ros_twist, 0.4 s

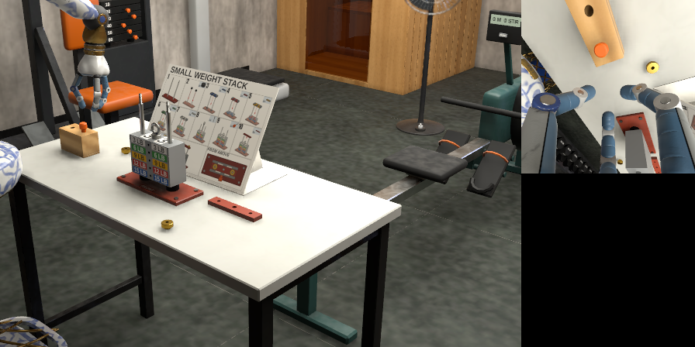R 454 -37 167, -16 -1 -99, 61 -79 -9, 38, tips 0 -27 147, 23 13 146, -23 13 146. Base. Camera -672 -1737 773, 68 62 -39, 67 -74 0

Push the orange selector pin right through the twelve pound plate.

twist: {linear: {x: 0.006, y: 0.111, z: -0.066}, angular: {x: -0.05, y: 0.05, z: -0.30}}
gripper: {position: 0.038}
thumb: {thumb_x: 0.000, thumb_y: 0.000, thumb_z: 0.000}
index: {index_x: 0.000, index_y: 0.000, index_z: 0.000}
middle: {middle_x: 0.000, middle_y: 0.000, middle_z: 0.000}
cmd_vel: {linear: {x: 0.000, y: 0.000}, angular: {z: 0.000}}
